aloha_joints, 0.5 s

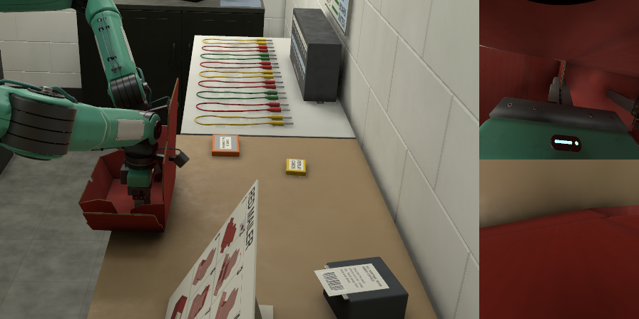R joints 81 12 -109 83 -97 68 -105, 579 6 15, 1 0 -100, -3 -100 0, 75. L joints 87 38 -116 105 60 -59 78, 592 179 39, 31 0 -95, -2 -100 0, 2. Torso joints 710. Base. Camera 736 -1268 773, 4 90 -44, 100 -2 4
[1.521, 0.663, -2.028, 1.833, 1.048, -1.027, 1.370, 0.02, 1.418, 0.217, -1.907, 1.451, -1.693, 1.186, -1.828, 0.68, 0.710, 0.000, 0.000, 0.000]

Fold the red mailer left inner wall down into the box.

[1.505, 0.663, -2.044, 1.847, 0.981, -1.013, 1.421, 0.00, 1.520, 0.263, -1.911, 1.631, -1.789, 1.209, -1.681, 0.56, 0.709, 0.000, 0.000, 0.000]
